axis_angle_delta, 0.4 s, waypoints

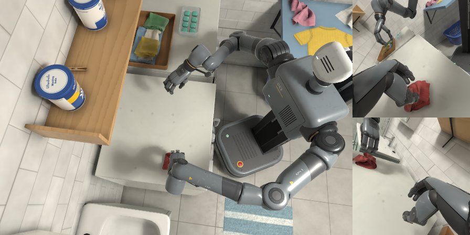R 511 -295 1005, 18 3 -98, 96 20 18, 40, tips 17 19 123, 26 75 124, 6 75 124, -15 75 121. L 619 52 944, 1 -1 -100, 38 93 0, 34, tips 17 -21 124, 26 -72 125, 6 -72 125, -15 -72 121. Base. Camera 692 213 2095, -11 -31 -94, -94 34 0

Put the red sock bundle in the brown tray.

right position: 0.0 0.0 0.0; gripper: 4.0; thumb: 0.0 -0.1 0.0; index: 0.0 0.0 0.0; middle: 0.0 0.0 0.0; ring: 0.0 0.0 0.0
left position: -3.2 5.4 4.6; rotation: -0.19 0.00 0.98 26.5; gripper: 3.4; thumb: 0.0 0.0 0.0; index: 0.0 0.0 0.0; middle: 0.0 0.0 0.0; ring: 0.0 0.0 0.0
base: 0.0 0.0 0.0
